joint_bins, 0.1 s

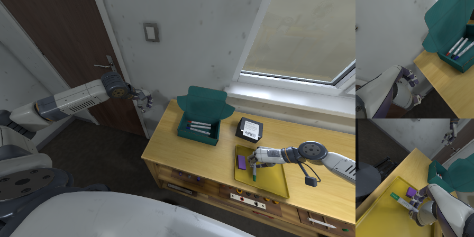R joints 66 70 -94 99 119 -48 -78, 439 -283 32, 0 4 -100, 7 100 4, 9, tips 15 33 124, 24 58 125, 6 57 125, -9 40 58, -21 40 53. L joints 49 73 -50 120 60 -65 36, 513 312 190, 0 0 -100, -99 17 0, 26, tips 15 -26 124, 23 -67 125, 6 -68 125, -10 -40 66, -22 -39 59. Torso joints 720. Base. Camera 126 22 628, 63 19 -75, 29 -96 0

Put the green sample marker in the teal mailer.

133 127 127 136 116 137 156 0 128 128 128 128 128 128 127 127 128 128 128 128 128 129 127 128 127 128 127 128 128 128 70 128 128 128 128 128 128 128 128 128 128 128 128 128 128 128 128 128 128 128
